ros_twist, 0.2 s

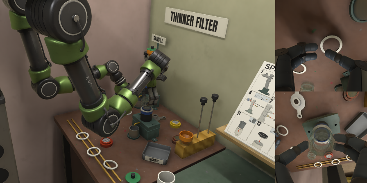R 526 -27 168, 0 0 -100, -18 -98 0, 49, tips 0 -33 131, 12 33 132, -12 32 132. L 528 199 29, 0 0 -100, 71 -70 0, 14, tips 0 16 130, 12 -15 131, -12 -15 130. Base. Camera -112 -847 695, 52 74 -42, 83 -56 5

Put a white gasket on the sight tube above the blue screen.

right_twist: {linear: {x: -0.002, y: 0.001, z: -0.015}, angular: {x: 0.00, y: 0.00, z: 0.00}}
right_gripper: {position: 0.034}
right_thumb: {thumb_x: 0.000, thumb_y: 0.000, thumb_z: 0.000}
right_index: {index_x: 0.000, index_y: 0.000, index_z: 0.000}
right_middle: {middle_x: 0.000, middle_y: 0.000, middle_z: 0.000}
left_twist: {linear: {x: -0.001, y: 0.001, z: -0.012}, angular: {x: 0.02, y: 0.02, z: 0.00}}
left_gripper: {position: 0.014}
left_thumb: {thumb_x: 0.000, thumb_y: 0.000, thumb_z: 0.000}
left_index: {index_x: 0.000, index_y: 0.000, index_z: 0.000}
left_middle: {middle_x: 0.000, middle_y: 0.000, middle_z: 0.000}
cmd_vel: {linear: {x: 0.000, y: 0.000}, angular: {z: 0.00}}
